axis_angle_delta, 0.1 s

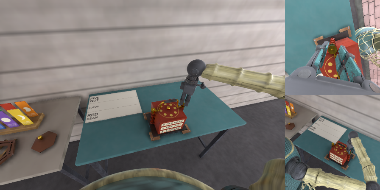R 577 -368 205, 1 0 -100, -84 54 -1, 31. Base. Head -10 41. Camera 133 -15 695, 74 -13 -66, -17 -98 0

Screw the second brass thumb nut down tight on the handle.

position: 0.0 -0.1 0.0; rotation: -0.01 0.00 1.00 25.0
base: 0.0 0.0 0.0
head: 0.1 0.0
